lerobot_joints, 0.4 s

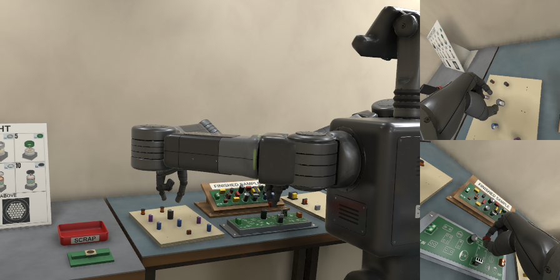R joints 102 13 -107 108 51 -82 106, 474 28 869, 6 0 -100, 100 -4 6, 0, tips 16 38 124, 18 56 125, 6 45 63, -10 43 56, -22 41 51. L joints 92 50 -91 98 51 -93 100, 556 323 879, 0 0 -100, -63 -78 0, 15, tips 15 -25 125, 15 -68 126, 7 -43 74, -10 -40 66, -21 -40 59. Torso joints 235. Camera -658 727 1301, 90 -38 -19, -38 -92 6
{"right_j1.pos": 102.0, "right_j2.pos": 12.6, "right_j3.pos": -106.6, "right_j4.pos": 108.4, "right_j5.pos": 50.6, "right_j6.pos": -81.9, "right_j7.pos": 106.2, "right_grip.pos": 0, "right_thumb_x.pos": 16.2, "right_thumb_y.pos": 37.7, "right_thumb_z.pos": 123.9, "right_index_x.pos": 17.5, "right_index_y.pos": 56.0, "right_index_z.pos": 125.3, "right_middle_x.pos": 6.4, "right_middle_y.pos": 44.7, "right_middle_z.pos": 63.1, "right_ring_x.pos": -10.5, "right_ring_y.pos": 43.0, "right_ring_z.pos": 55.7, "right_little_x.pos": -22.0, "right_little_y.pos": 41.5, "right_little_z.pos": 50.6, "left_j1.pos": 91.8, "left_j2.pos": 50.3, "left_j3.pos": -91.3, "left_j4.pos": 98.4, "left_j5.pos": 50.7, "left_j6.pos": -92.5, "left_j7.pos": 99.9, "left_grip.pos": 16, "left_thumb_x.pos": 15.2, "left_thumb_y.pos": -25.5, "left_thumb_z.pos": 124.7, "left_index_x.pos": 15.1, "left_index_y.pos": -67.9, "left_index_z.pos": 126.0, "left_middle_x.pos": 6.5, "left_middle_y.pos": -43.2, "left_middle_z.pos": 73.7, "left_ring_x.pos": -9.8, "left_ring_y.pos": -40.4, "left_ring_z.pos": 65.7, "left_little_x.pos": -21.5, "left_little_y.pos": -39.5, "left_little_z.pos": 59.1, "t1.pos": 235.1}

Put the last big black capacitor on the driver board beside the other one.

{"right_j1.pos": 101.3, "right_j2.pos": 12.4, "right_j3.pos": -107.3, "right_j4.pos": 108.2, "right_j5.pos": 49.8, "right_j6.pos": -81.3, "right_j7.pos": 105.7, "right_grip.pos": 0, "right_thumb_x.pos": 19.3, "right_thumb_y.pos": 52.8, "right_thumb_z.pos": 118.1, "right_index_x.pos": 19.2, "right_index_y.pos": 40.5, "right_index_z.pos": 119.2, "right_middle_x.pos": 6.3, "right_middle_y.pos": 44.8, "right_middle_z.pos": 63.0, "right_ring_x.pos": -10.7, "right_ring_y.pos": 43.2, "right_ring_z.pos": 55.3, "right_little_x.pos": -21.4, "right_little_y.pos": 41.0, "right_little_z.pos": 50.9, "left_j1.pos": 90.8, "left_j2.pos": 50.2, "left_j3.pos": -91.6, "left_j4.pos": 98.3, "left_j5.pos": 50.0, "left_j6.pos": -91.9, "left_j7.pos": 100.4, "left_grip.pos": 16, "left_thumb_x.pos": 15.7, "left_thumb_y.pos": -26.2, "left_thumb_z.pos": 124.7, "left_index_x.pos": 14.9, "left_index_y.pos": -68.0, "left_index_z.pos": 126.0, "left_middle_x.pos": 6.5, "left_middle_y.pos": -43.2, "left_middle_z.pos": 73.8, "left_ring_x.pos": -9.9, "left_ring_y.pos": -40.4, "left_ring_z.pos": 65.2, "left_little_x.pos": -21.3, "left_little_y.pos": -39.5, "left_little_z.pos": 58.7, "t1.pos": 235.1}
